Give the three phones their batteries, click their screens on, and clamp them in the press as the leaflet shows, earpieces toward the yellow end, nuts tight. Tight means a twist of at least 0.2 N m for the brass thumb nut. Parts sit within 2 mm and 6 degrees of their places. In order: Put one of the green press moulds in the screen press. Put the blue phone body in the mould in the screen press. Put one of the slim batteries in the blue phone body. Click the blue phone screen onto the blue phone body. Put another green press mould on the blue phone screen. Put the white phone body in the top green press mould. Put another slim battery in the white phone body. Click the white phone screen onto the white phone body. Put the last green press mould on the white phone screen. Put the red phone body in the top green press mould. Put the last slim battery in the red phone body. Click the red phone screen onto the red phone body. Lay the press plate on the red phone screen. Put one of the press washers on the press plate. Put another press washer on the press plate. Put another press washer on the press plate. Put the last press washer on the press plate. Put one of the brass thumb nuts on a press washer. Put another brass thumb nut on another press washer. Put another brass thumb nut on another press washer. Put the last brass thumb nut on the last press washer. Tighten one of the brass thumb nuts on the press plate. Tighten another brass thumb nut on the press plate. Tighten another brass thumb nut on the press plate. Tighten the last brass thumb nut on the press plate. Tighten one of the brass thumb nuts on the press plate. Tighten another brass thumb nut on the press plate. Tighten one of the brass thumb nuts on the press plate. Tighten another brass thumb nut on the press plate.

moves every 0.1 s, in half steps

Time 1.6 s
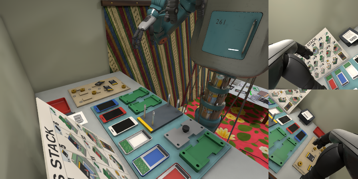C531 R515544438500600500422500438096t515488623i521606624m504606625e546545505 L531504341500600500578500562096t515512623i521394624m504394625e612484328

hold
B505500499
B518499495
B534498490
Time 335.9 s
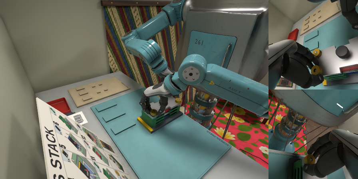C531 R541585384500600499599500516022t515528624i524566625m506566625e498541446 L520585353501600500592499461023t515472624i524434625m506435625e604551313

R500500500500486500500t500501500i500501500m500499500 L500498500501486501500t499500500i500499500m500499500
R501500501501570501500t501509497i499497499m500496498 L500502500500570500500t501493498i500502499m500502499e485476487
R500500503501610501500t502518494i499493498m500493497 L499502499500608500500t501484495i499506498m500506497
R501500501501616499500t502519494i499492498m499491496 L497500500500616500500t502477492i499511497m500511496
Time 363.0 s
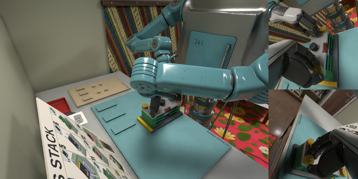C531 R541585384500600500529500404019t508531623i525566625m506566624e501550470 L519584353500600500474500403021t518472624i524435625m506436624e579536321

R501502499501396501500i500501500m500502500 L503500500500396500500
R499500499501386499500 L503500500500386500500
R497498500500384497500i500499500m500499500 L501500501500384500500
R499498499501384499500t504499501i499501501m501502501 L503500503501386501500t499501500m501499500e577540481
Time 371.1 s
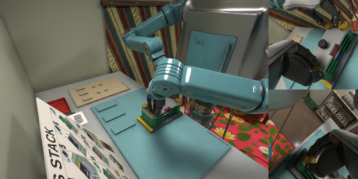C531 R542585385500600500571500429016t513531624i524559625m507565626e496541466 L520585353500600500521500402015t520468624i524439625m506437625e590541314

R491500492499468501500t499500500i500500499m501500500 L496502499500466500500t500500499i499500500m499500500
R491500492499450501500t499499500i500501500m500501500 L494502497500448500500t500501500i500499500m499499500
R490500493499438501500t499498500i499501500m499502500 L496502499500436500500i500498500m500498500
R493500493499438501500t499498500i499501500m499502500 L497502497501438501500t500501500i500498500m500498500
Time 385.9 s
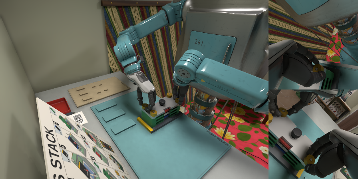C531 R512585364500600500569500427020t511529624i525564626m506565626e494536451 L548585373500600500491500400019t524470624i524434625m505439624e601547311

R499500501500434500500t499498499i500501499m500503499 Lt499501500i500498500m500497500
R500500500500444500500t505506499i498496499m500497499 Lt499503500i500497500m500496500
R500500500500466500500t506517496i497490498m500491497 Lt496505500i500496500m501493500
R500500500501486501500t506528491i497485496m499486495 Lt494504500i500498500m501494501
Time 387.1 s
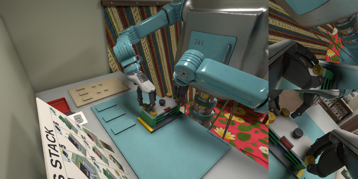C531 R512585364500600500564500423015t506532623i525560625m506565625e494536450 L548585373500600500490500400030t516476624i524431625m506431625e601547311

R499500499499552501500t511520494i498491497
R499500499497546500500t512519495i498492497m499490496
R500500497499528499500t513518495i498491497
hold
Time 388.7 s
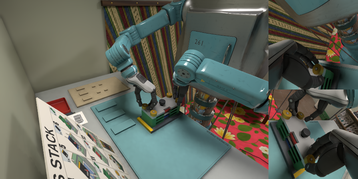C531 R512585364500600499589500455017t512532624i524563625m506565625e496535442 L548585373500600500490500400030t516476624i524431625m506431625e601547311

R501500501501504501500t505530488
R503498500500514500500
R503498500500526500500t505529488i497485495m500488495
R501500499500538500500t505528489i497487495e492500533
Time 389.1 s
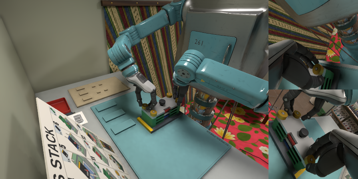C531 R512585364500600500582500443015t509532624i525561625m506564625e495535445 L548585373500600500490500400030t516476624i524431625m506431625e601547311

R501500499500546500500t506524491i497489496m500490496
R501498499500552500500t506517495i498493498m500493498
R500498497499554499500t508519494m500492497
R498498496499552499500t510521493m499490496
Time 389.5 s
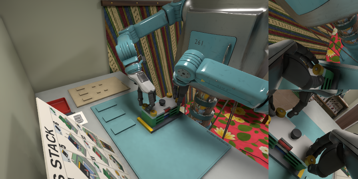C531 R512585364500600500556500417015t505533623i525560625m507566625e494536452 L548585373500600500490500400030t516476624i524431625m506431625e601547311

R498498496499546501500t512522493i498492497m499489495
R500498497499528501500t513520494m499490496
Rm500492497
hold
R500498500500502500500
Rt514519494
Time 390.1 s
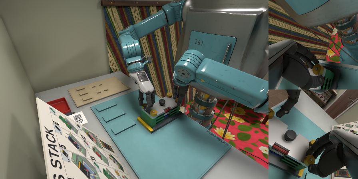C531 R512585364500600500541500409014t505533623i525561625m507564625e493536456 L548585373500600500490500400030t516476624i524431625m506431625e601547311

hold
R501498499500498500500t512514497i498493498m499494498
R501498501500480500500t504505499i499498499m500498499
R501498501501460501500t500499500i500501500m500501500
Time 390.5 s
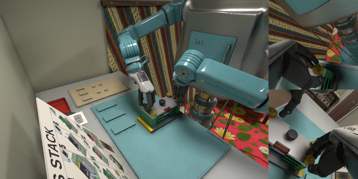C531 R512585364500600499550500414015t505533623i526562625m506565625e493536455 L548585373500600500490500400030t516476624i524431625m506431625e601547311

R501500501501442501500t500499500i500501500m500501500
R501500501500432500500t500499500i500501500m500502500
R499500501500434500500t500499500i500502500m500502500
R497500500500444500500t510506500i498497500m500499500
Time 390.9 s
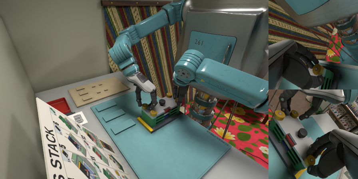C531 R512585364500600499584500445020t505530623i526564625m506567625e495535446 L548585373500600500490500400030t516476624i524431625m506431625e601547311

R499500499501466501500t511517496i497492498m500493498
R500500500501486501500t511528491i497486496m499487496
Rt507531487i497484494m499487494
R501500501500504500500t506530488m499488495
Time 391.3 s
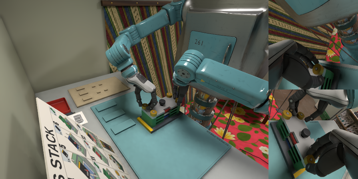C531 R512585364500600500589500455016t510532624i525562626m506564624e496534442 L548585373500600500490500400030t516476624i524431625m506431625e601547311

R501500501500516500500t506528489i497485495
R503500500500526500500t506527490i497486495m500489496e493498523
R503500500500538500500t506526490i497487495m500490496
R503500500500546500500t507524491i497489496
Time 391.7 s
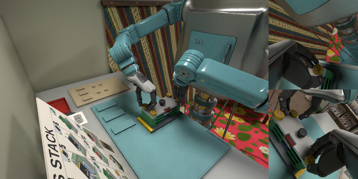C531 R512585364500600500577500436015t506532623i524561625m506565625e494534446 L548585373500600500490500400030t516476624i524431625m506431625e601547311

R501500499500552500500t508523492m500491496
R500500497500552500500t510519494i498492497m500492497
R500500497499552499500t512521494m499490497
R498498496499546499500
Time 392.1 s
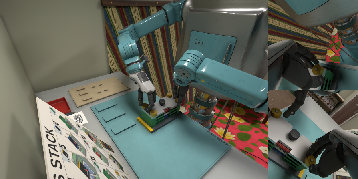C531 R513585364500600500549500413013t503534622i524560625m506564625e493535454 L548585373500600500490500400030t516476624i524431625m506431625e601547311

R500498497500530500500t515520495i498493498
Rt515518495m500492497
Rm500493497
Rt515516496
Rt512512497i498495498m500495498
Rt504504499i499498499m500498499
Rt500499500i500501500m500501500
Rt500499500i500501500
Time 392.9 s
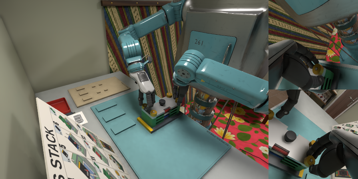C531 R513585364500600500541500409016t501532622i524561625m507565625e493535456 L548585373500600500490500400030t516476624i524431625m506431625e601547311

Rt501499500i500502500m500502500
Rt502498500i500503500m500502500
Rt504493500i500506500m500506500
Rt509492501i500506500
Rt512493501m500503500
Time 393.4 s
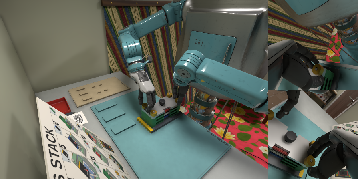C531 R513585364500600500541500409027t505526623i525567625m507570625e493535456 L548585373500600500490500400030t516476624i524431625m506431625e601547311

Rt509498501m500499500
Rt505500501i499501500
Rt502501501
hold
hold
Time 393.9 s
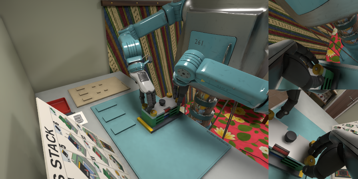C531 R513585364500600500541500409030t514524624i524569625m506569625e493535456 L548585373500600500490500400030t516476624i524431625m506431625e601547311

R497502500500464500500t501502500m500499500
R494502500500426500500t501501500
R496500499500410500500
R499498499500414500500t500503500i500498500m500498500
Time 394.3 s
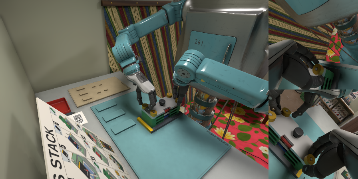C531 R512585364500600500575500434028t515525624i524569625m506568625e494534448 L548585373500600500490500400030t516476624i524431625m506431625e601547311

R501498499500444500500t500505500i500493500m500496500
R500500500500476500500t500505500i500490500
R499500501500496500500t500505500i500496500m500496500
R500500500500504500500t500501500i500501500m500501500
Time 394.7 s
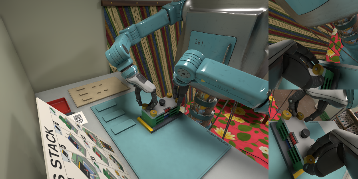C531 R512585364500600500589499455020t515529625i524563626m506565625e495533441 L548585373500600500490500400030t516476624i524431625m506431625e601547311

R500502500501514501500t501512496i499495498m500495498
R500500500501526501500t502522492i498489496m499490496
R500500500499538501500
R500500500497544500500m499490496e489498539
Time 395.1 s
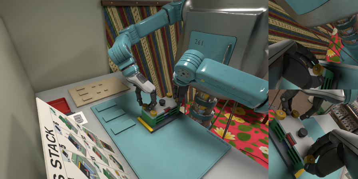C531 R512585364500600500580501440017t513531624i524563625m506564625e494534446 L548585373500600500490500400030t516476624i524431625m506431625e601547311

R500500500499550499500t505523492i498488497m500488496
R500500497500552500500t507526490i498488496m500486494
R498500496500552500500t508529488i498487495m499484493
R496500496500546500500i498488496m499484493
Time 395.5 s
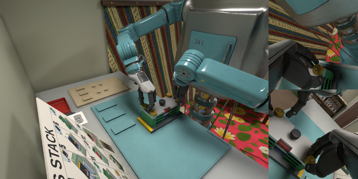C531 R512585364500600500554500416016t511531624i524561625m506564625e493534453 L548585373500600500490500400030t516476624i524431625m506431625e601547311

R497498497500528500500t509529489
Rt511528489i497489496m500485494
hold
R497498497499502501500t512526490i497490496m499486494
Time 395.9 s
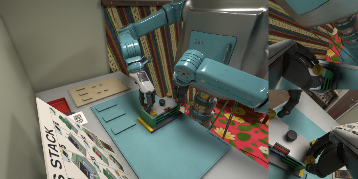C531 R512585364500600500543500410016t510531624i524560625m507564625e492534455 L548585373500600500490500400030t516476624i524431625m506431625e601547311

Rt512524491i497491496m498487494
Rt512523492i498491497
Rt510518495i498493498m499491497
Rt503506498i500498499m501497499
Rt499500500i500501500m501501500
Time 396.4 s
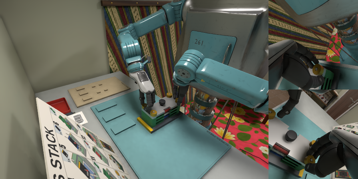C531 R512585364500600500543500410017t511530624i524561625m506564625e492534455 L548585373500600500490500400030t516476624i524431625m506431625e601547311

Rt499499500m501501500
R499500499t500499500i500501500m500502500
Rt500499500i500502500m500503500
Rt501495500i500505500m500505500
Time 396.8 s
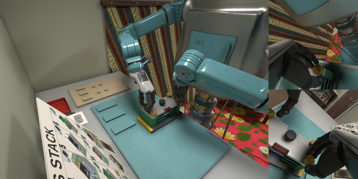C531 R512585363500600500543500410023t511528624i525564625m507567625e492534455 L548585373500600500490500400030t516476624i524431625m506431625e601547311

Rt503495500i499506500m500503500
Rt503497500m500501500
Rt503499500
hold
hold
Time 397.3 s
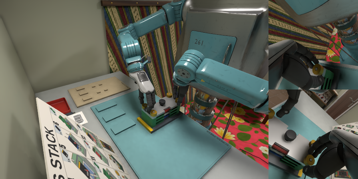C531 R512585363500600500543500410030t514524624i524569625m507569625e492534455 L548585373500600500490500400030t516476624i524431625m506431625e601547311

R500478503500494500500t501500500 L501478499500494500500
R501460511500486500500 L502458491500486500500
R503466541500470500500 L500464462500472500500
R509484570500456500500 L492482431501458499500
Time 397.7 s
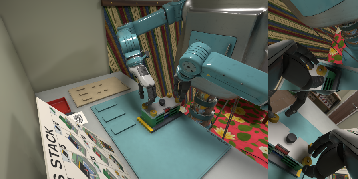C531 R512579367499600500553500415030t515524624i524569625m507569625e491531457 L548579369500600500501500400030t516476624i524431625m506431625e603544308

R522494582500448500500 L479494419501450499500
R538500580501446499500 L466498421500448500500
R557502562501446499500 L445500436499448499500
R574502543501446499500 L429502457499448499500
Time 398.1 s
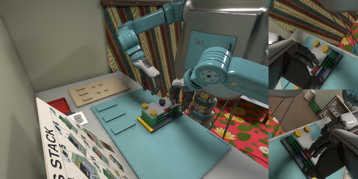C531 R520579383500600499581500441030t515524624i524569625m507569625e491531466 L541579353501600500538500407030t516476624i524431625m506431625e612542303

R584504520503446500500e501504463 L417504481499448501500
R586506500503450500500 L415504501499450501500
R575504489501456499500 L425504511499458501500
R556504489501466499500 L443502515499468501500
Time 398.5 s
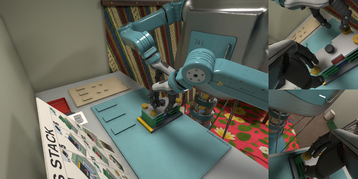C531 R537579385500600500596500474030t515524624i524569625m507569625e492533456 L524579351501600500568499426030t515476624i524431625m506431625e604543307

R531502493500482500500 L468500511500482503500
R511500497 L489500506
L499502501500498500500
R499500499
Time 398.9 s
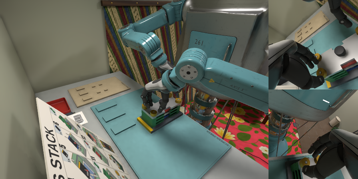C531 R541580384500600500598500482030t515524624i524569625m507569625e493534452 L520580353500600500574500432030t515476624i524431625m506431625e601544309

L500500500
hold
hold
R500508500 L500508500
R500516500 L497516500
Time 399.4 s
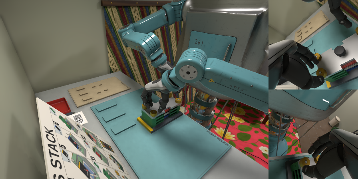C531 R541580384500600500598500481030t515524624i524569625m507569625e493534452 L520580353501600500574500432030t515476624i524431625m506431625e601544309

R500520500 L497520500
R500520500 L500520500
R500516500 L501518501
R500512500500498500500t500502500i500498500m500497500 L500514500t500498500i500503500m500502500
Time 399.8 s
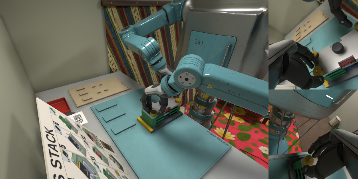C531 R541584384500600500598500481030t515524624i524569625m507569625e494536452 L520584353501600500574500432030t515476624i524431625m506431625e602545310

R500508500t500508500i500493500m500492500 L500506500499498501500t500493500i500505500m500508500
R500504500500496500500t500502500i500499500m500499500 L500502500t500490500i500505500m500510500
R500500500500498500500t501512497i499495499m499495498 Lt500497500i500505500m500505500
R500500500500504500500t502520494i499492498m499491496 L500500500500504500500t500502500i500505500m500499500
